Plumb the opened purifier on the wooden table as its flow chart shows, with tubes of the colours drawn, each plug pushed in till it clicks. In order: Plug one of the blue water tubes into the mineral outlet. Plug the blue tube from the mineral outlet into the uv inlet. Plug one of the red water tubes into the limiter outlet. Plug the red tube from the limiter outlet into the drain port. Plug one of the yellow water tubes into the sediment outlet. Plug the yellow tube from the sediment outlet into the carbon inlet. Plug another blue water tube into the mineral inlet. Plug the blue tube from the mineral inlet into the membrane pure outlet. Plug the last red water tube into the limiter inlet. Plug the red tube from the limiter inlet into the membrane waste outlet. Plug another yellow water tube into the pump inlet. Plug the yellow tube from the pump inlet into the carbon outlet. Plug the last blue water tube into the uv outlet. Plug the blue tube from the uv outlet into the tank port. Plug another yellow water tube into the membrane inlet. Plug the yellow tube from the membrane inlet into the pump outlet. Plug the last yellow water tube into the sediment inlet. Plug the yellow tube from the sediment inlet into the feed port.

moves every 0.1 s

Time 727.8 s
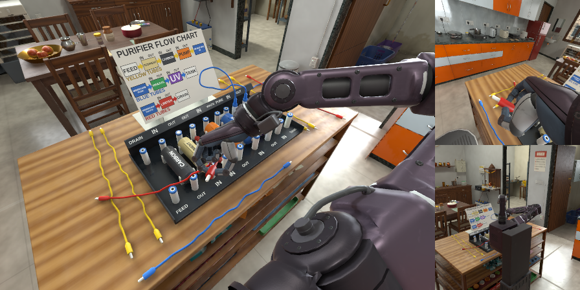C546 R496580307486587453405502532002t515528589i515548592m505537553r491536547l482535543e586531302 E459546

hold
hold
hold
hold
hold
hold
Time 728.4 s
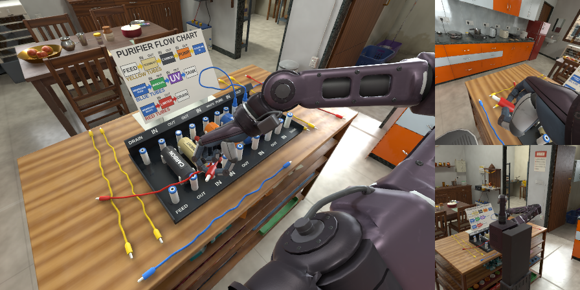C546 R495580307486587453405502532002t515528589i515548592m505537553r491536547l482535543e586531302 E459546

hold
Rt501518490
hold
hold
hold
hold
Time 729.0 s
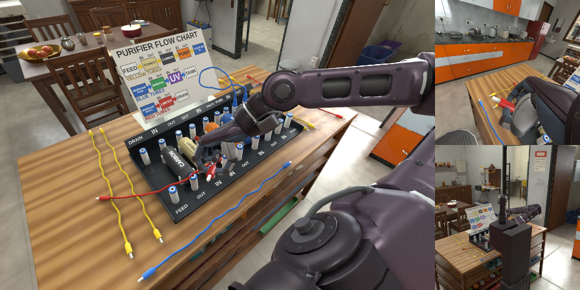C546 R495580307486587453405502532002t513528589i515548592m505537553r491536547l482535543e586531302 E459546

hold
hold
hold
hold
hold
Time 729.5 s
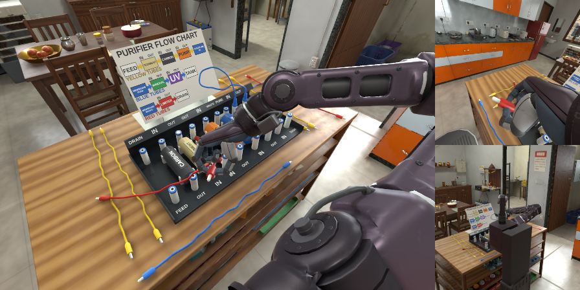C546 R495580307486587453405502532002t513528589i515548592m505537553r491536547l482535543e586531302 E459546

hold
hold
hold
hold
hold
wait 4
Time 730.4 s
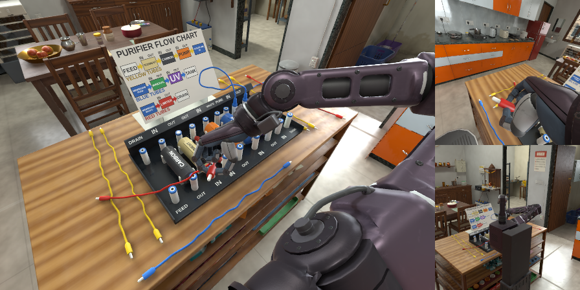C546 R495580307486587453405502532002t513528589i515548592m505537553r491536547l482535543e586531302 E459546

hold
hold
hold
hold
hold
Rt505518491i505481485
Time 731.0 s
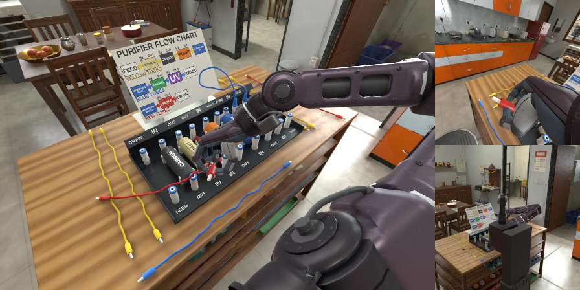C546 R495580307486587453405502532002t513528589i515548592m505537553r491536547l482535543e586531302 E459546

hold
hold
R498501502502499501500
R497502506504498502500
R496504512507497504500
